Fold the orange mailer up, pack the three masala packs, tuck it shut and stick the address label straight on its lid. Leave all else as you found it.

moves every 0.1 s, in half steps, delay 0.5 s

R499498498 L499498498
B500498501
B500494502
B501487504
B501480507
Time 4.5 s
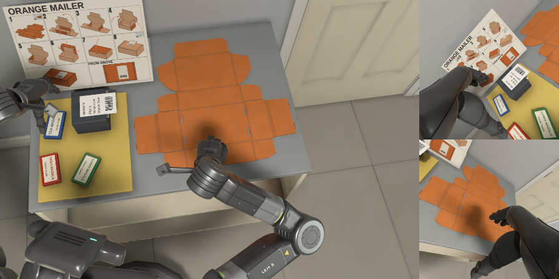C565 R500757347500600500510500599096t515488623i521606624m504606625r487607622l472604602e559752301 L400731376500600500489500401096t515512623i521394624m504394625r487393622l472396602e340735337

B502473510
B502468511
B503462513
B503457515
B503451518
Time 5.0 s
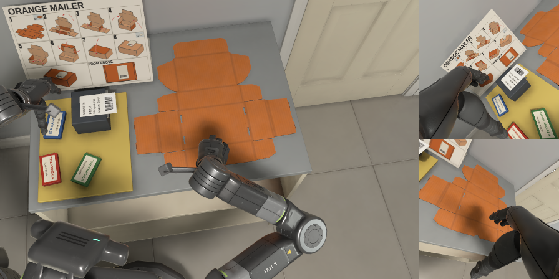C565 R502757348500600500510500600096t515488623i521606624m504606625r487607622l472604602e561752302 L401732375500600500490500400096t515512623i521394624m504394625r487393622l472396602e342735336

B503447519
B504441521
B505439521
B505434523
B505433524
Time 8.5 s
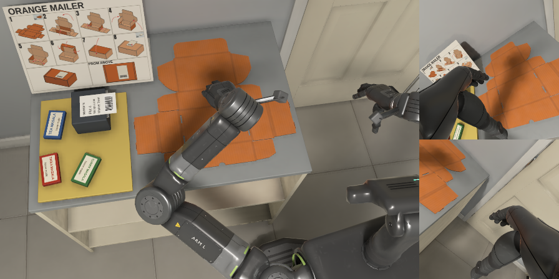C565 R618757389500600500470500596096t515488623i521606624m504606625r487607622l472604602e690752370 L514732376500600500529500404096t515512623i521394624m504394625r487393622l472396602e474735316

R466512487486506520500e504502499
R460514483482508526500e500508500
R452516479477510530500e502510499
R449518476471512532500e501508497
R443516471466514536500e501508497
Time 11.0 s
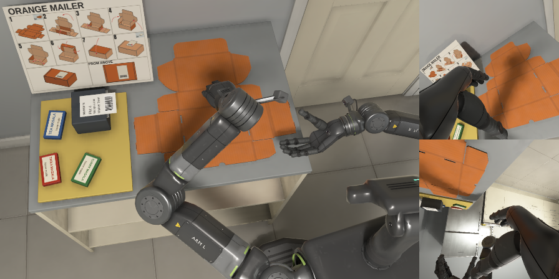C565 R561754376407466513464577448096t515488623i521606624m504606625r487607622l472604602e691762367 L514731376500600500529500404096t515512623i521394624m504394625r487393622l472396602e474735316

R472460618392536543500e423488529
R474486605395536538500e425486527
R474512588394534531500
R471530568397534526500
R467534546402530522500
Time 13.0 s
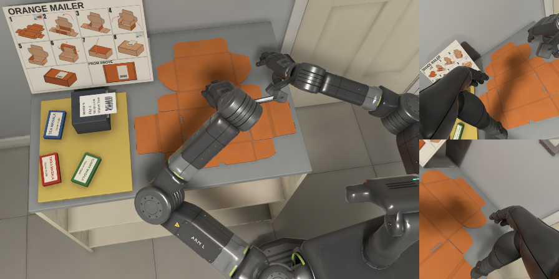C565 R552772425493599510459488590096t515488623i521606624m504606625r487607622l472604602e641749383 L514732376500600500529500404096t515512623i521394624m504394625r487393622l472396602e474734316

R512504492492506494500e494496500
hold
R504498499500502500500
hold
hold
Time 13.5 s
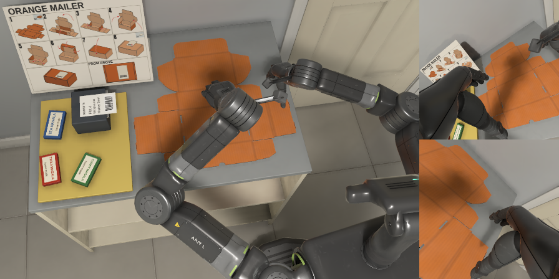C565 R559778420502599489474511596096t515488623i521606624m504606625r487607622l472604602e639747382 L514731376500600500529500404096t515512623i521394624m504394625r487393622l472396602e474734316

hold
hold
hold
hold
R503496497
hold
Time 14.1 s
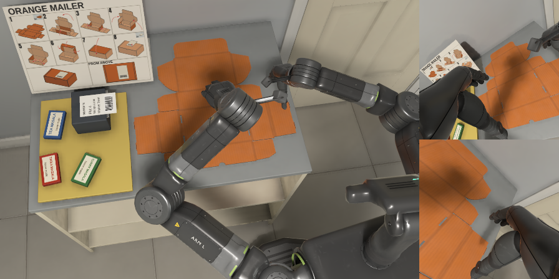C565 R560779419503599486477514596096t515488623i521606624m504606625r487607622l472604602e639747383 L514732376500600500529500404096t515512623i521394624m504394625r487393622l472396602e474734316

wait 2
R503506501t500501501i500499501m500498500r500498500l500499501 L476528515498504501500t500499500i500501500m500502500r500502500l500501501e479504471
R501514504t500507501i500493501m500493500r500493500l500495503 L448558531496506499500t500493501i500507501m500507500r500507500l500505503e465506449
R500520506t500511501i500488501m500488500r500488500l500492504 L426580541495508498500t500489501i500512501m500512500r500512500l500508504e460526442
R498518507t500515501i500486501m500488500r500488500l501492504 L424582542495508498500t500485501i500514501m500512500r500512500l500508504e473538459
R500518506t500508500i500490500m500489500r500489500l501492504 L424582542496508499500t500492500i500510500m500511500r500511500l501508504
R503520503t500509501i500496500m500498500r500494500 L426580541496508501500t500491501i500504500m500502500r500506500
R503520503t500502500m500499500r500499500l500501500 L428580543498508501500t500498500m500501500r500501500l501500500
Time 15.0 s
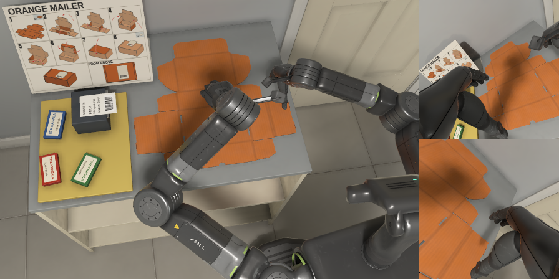C565 R560780419503599486477514596096t515490624i521603625m504604625r488604622l472603603e639747383 L510737378500600498527498404096t515510624i521397625m504396625r487396622l472397603e471735312

R502518506t500506500i500499500m500499500r500499500l500498501 L428578543497508499500t500495500i500502500m500501500r500501500l500501500
R500518506t500513499i500493500m500495500 L428578543496508499500t500487499i500507500m500505500
R502518506t500499500i500501500m500499500 L427578541496508499500t499500500i500501500m500501500
R502520506i500501500m500498500 L428580543496510499500t500504500m500501500r500501500l500501501
R502518506 L428578543496508499500
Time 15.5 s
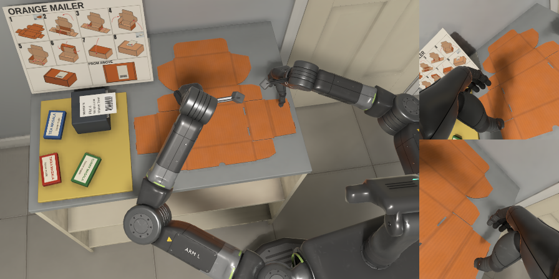C565 R560785421504599486477514596070t515505625i521589626m504591625r488590622l473592608e639749382 L493755388501600494521494402070t515495625i521411625m504409625r488410622l473409609e467742305

R501518504m500499500 L428580543496508501500m500501500
R501518504 L430578542498508501500
R502518506 L430578542498510501500
R502518506 L434572541496508499500
R501512504 L456548526
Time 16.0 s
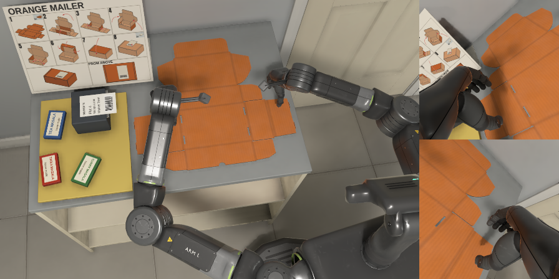C565 R559790423503599486477514596067t515506625i521588626m504588625r488589622l473591609e639752382 L473776399502599489513489401067t515493625i521412626m504411625r488411622l473409609e468751306

R502504499 L483518512
hold
hold
hold
hold
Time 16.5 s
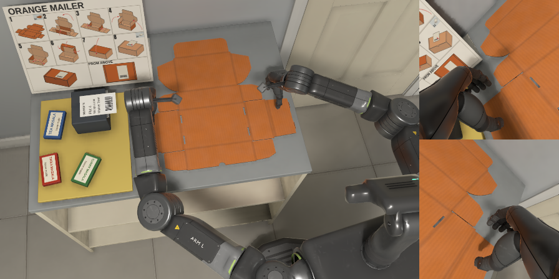C565 R559795424503599486477514596068t515506625i521588626m504588625r488589622l473591609e638754382 L457794407502599485507485401067t515494625i521412626m504412625r488411622l473410609e473754314

L504496499
L506494498
L508492497
L506494498
hold
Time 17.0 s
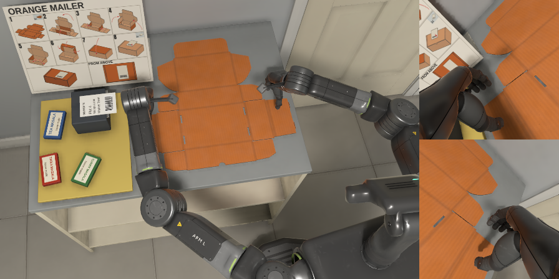C565 R559795424503599486477514596068t515506625i521588626m504588625r488589622l473591609e638755382 L456795408501599486507486401067t515494625i521412626m504412625r488411622l473410609e475755317

hold
R502512499 L502512499
R502524499 L501526497500502500500
R502534499 L501538497
R502534499 L501536497
R503534497 L503536497503500501500
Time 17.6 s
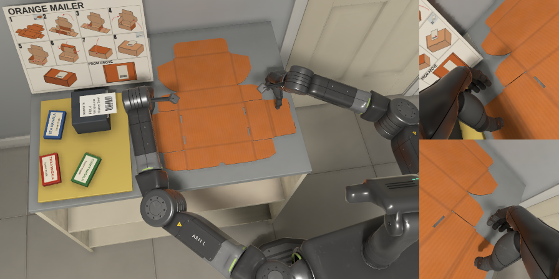C565 R559795424503599486477514596068t515506625i521588626m504588625r488589622l473591609e638755382 L456794408501599486507486401067t515494625i521412626m504412625r488411622l473410609e475755317

R503530497 L504532499
R503520497 L503522497
hold
R502512499
hold
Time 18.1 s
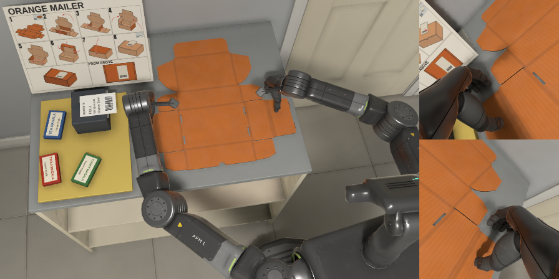C565 R559801424504599486477514596068t515506625i521588626m504588625r488589622l473591609e638758381 L456802408501599486506486401067t515494625i521412626m504412625r488411622l473410609e475757317

L501514497i500498500
R509508488 L513510489m500498501
R518504472497498499500e524498502 L537502474
R535500462m500501501 L560498459494500500500i501498500
R555500459495498498500 L572498453
R569500462496498499500i500497500 L577500453496498499500i501500500
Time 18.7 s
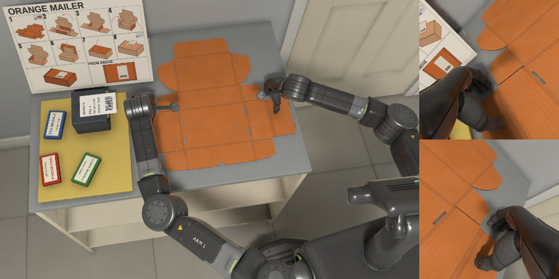C565 R559803424502599488477512596067t515506625i521587625m504587625r488589622l473591609e639760381 L456804409501599489506489401066t515494625i521413625m504413625r488411622l473410609e475760316

R573502466496498499500 L577500455
R573502467497498499500i500499500m500499500 L578500457497498499500i501501500m501501500e485504469
R571504468497496499500 L576500458497498499500e486502473
R571504468 L576502456497496499500e490502478
R571502466497498499500m499499500 L574500457i501501501m500501500
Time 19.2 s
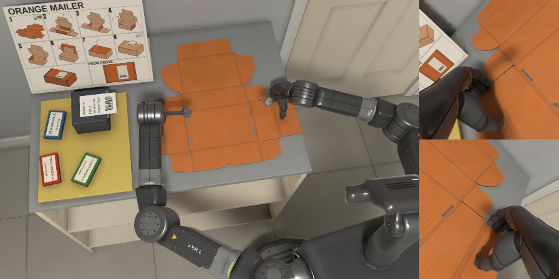C565 R565803418503599488475512596069t515505625i521589625m504589625r488589622l473591609e646760381 L466803402500599488507488401069t515494625i521410625m504411626r488411622l473410609e471762308

R571502466497498499500 L574500459497498499500
R571502466 L576500458497498499500
R571502468497498499500 L576502458i500502500
R570500469497496499500i500501500e569490473 L574502459497498499500
R568500469 L574502459
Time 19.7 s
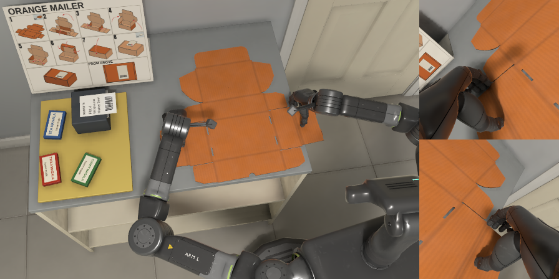C565 R582803411503599488473512595068t515505625i521588625m504589625r488589622l473591609e664762379 L484803393500599488510488401068t515495625i521411625m504411625r488411622l473410609e467763300

R567498468i501501500 L574502459497498499500
R567498468498498501500 L574502457
R567498468500496500500 L574502457498498501500
R558500473 L563502463
R540500481 L546502475
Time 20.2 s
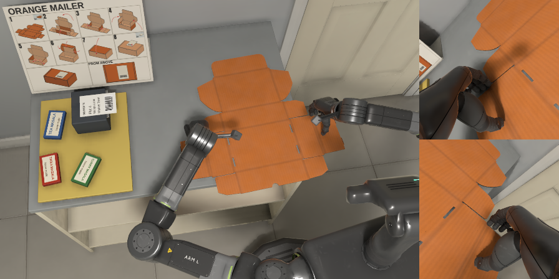C565 R599804404504599487471513595068t515505625i521588625m504588625r488589622l473591609e681761373 L501803383501599487512487402068t515495625i521412626m504412625r488411622l473410609e466765297

R523498492 L526486484499506498500i501501500
R509496501i499499500 L512456487503518497500e492478496
R505494507 L512442481508532497500i501501499e483468481
R503492508 L518454468511546496500i500500499
R503492508 L528476458513554495500i500499500
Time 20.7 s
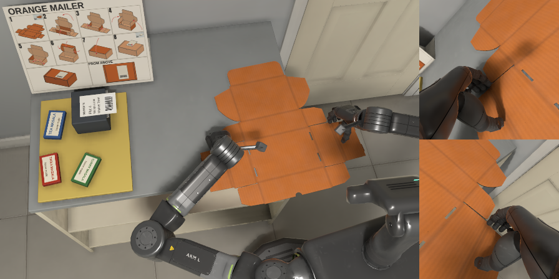C565 R614804397504599488469513594068t515505625i522589625m504588625r488589622l473591609e696759364 L517803374501599487514487402067t515495625i521412626m504412625r488411622l473410609e468768298

R503494508 L530488453513556495500
R503494509 L531490455515556495500
R503494509 L531490455515558495500
R503492509 L531488455515558495500
R503492508 L531488455513556495500
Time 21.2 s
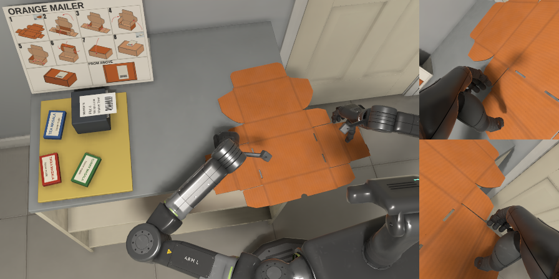C565 R616803398504599487469513594068t515505625i521588625m504588625r488589622l473591609e699758362 L522795370501600492490493401067t515495625i522413625m504412625r488411622l473410609e466764296

R502494506 L525490463511544496500
L514496480505524496500
hold
hold
L500498500500500500500
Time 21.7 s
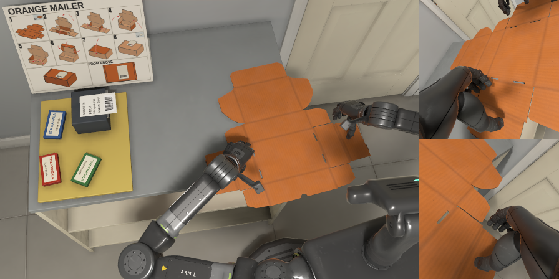C565 R617802401504599487469513594068t515505625i521588625m504588625r488589622l473591609e699757362 L530792358504600505442506419067t515495625i522412625m504412625r488411622l473410609e461762282

hold
hold
hold
hold
L499498496
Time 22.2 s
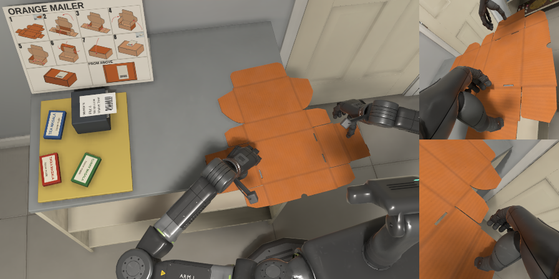C565 R617802401504599487469513594068t515505625i521588625m504588625r488589622l473591609e699757362 L532792356506600507433509426067t515495625i522412625m504412625r488411622l473410609e461761280

L497500497
hold
hold
L501498497
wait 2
Lt516493501i500490499m500496500r500499500
Lt544468494i502473493m500484500r499490500l499497499
Lt555443478i504457481m500456493r498471495l495489495
Lt538426460i505458475m500446483r496454483l491477487
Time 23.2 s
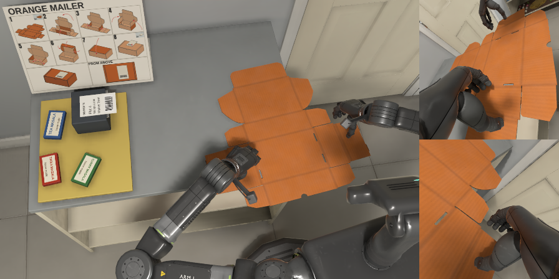C565 R617802401504599487469513594068t515505625i521588625m504588625r488589622l473591609e699757362 L532792356506600507433509426067t515495625i522412625m504412625r488411622l473410609e461761279

Lt500429455i503475483m500458481r496461481l489473481
Lt485455470l493482485
Lt483479487i500494494m500491491r499490491l496491491
Lt490493496m500494494r499494494l499498497
R501498502499500503500t500501500i500497500m500497500r500497500l500497501 L501500497r499495495l499497496
R504502516493498515500t500507500i500492500m500492500r500492500l500492500 L512506498502500499500t497498499
